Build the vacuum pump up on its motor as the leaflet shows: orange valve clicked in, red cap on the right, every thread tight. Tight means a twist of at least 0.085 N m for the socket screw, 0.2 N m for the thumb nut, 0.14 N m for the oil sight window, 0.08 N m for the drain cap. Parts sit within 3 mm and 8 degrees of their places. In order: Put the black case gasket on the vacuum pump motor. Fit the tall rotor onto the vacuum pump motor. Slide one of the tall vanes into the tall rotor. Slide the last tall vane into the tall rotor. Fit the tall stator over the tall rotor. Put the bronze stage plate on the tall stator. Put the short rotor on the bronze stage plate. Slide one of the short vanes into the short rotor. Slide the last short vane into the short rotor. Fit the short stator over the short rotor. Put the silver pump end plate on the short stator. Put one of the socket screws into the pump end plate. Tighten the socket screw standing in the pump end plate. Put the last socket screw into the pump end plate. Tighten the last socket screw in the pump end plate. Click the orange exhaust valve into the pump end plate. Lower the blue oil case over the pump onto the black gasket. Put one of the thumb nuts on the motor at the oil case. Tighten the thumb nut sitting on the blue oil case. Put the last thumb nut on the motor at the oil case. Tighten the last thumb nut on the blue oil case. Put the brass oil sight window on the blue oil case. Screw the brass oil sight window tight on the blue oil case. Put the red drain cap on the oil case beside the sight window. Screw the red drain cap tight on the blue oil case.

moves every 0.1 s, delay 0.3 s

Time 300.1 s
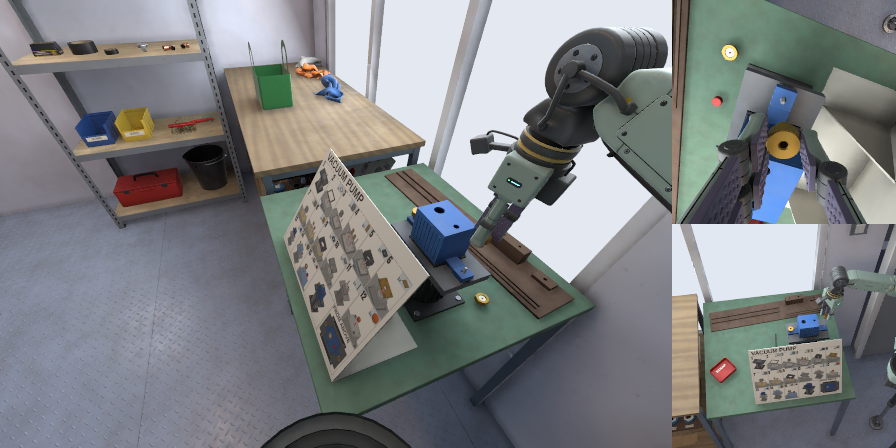C542 R562577331493599508424500435024e585547243 E500542

R500516500
hold
hold
R500500499
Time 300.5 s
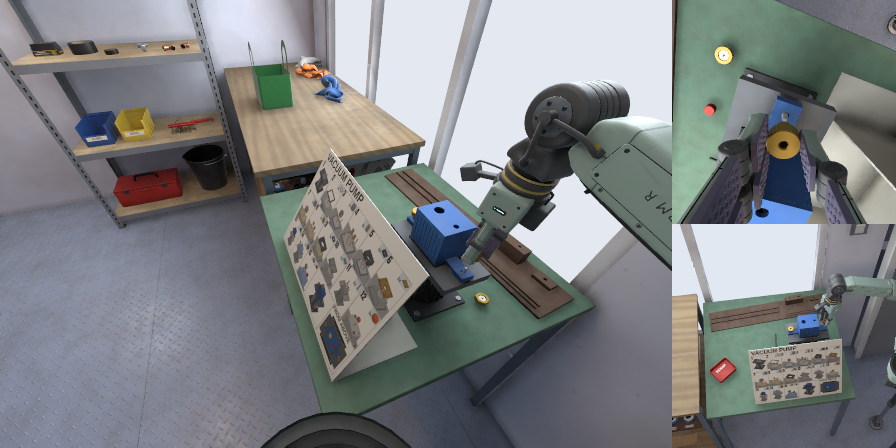C542 R562589331493599509424500435024e587553242 E500542

hold
R500504500
R499507501
R499509501
R500509500
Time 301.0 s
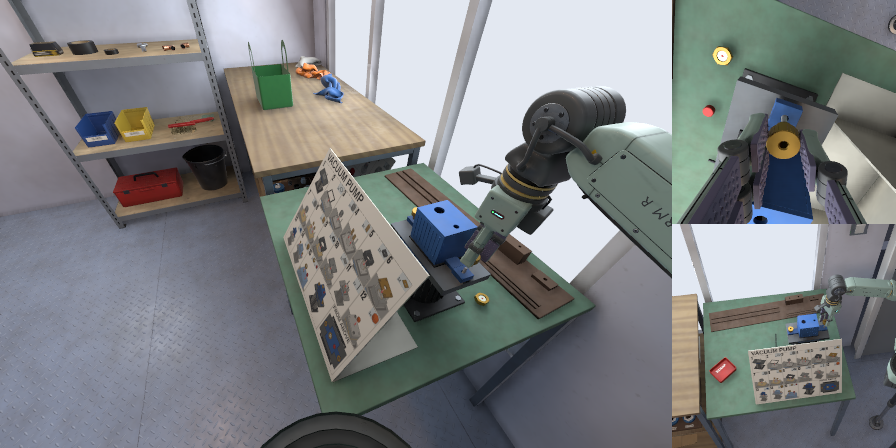C542 R562589331493599509424500435024e587554242 E500542

R500508500
R500507500
R500505500
hold
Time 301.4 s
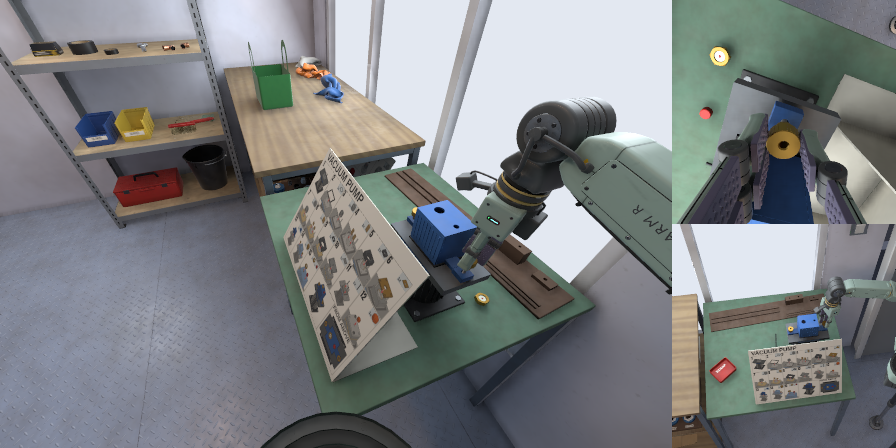C542 R562593331493599509424500435024e588556242 E500542

hold
hold
R500502500500500500510
R500502500500500500507
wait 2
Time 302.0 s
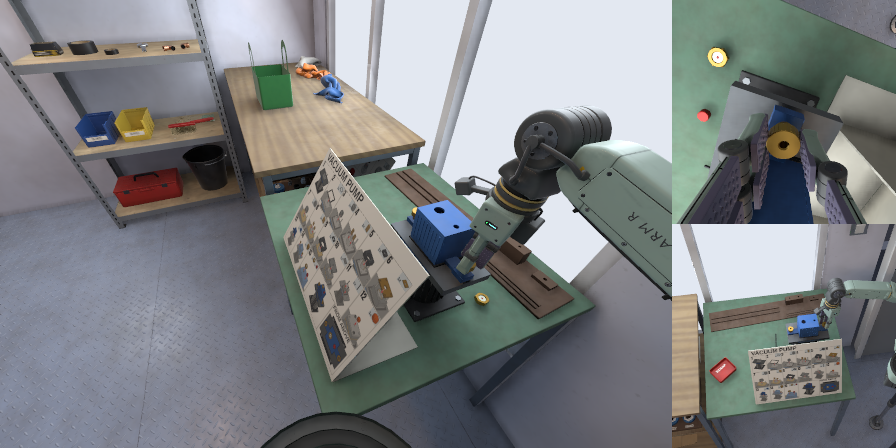C542 R562594331493599509424500435024e588557241 E500542

hold
hold
R500499500500482498500
R500499500499465495500e499495507
R500499501498457494500e497487509
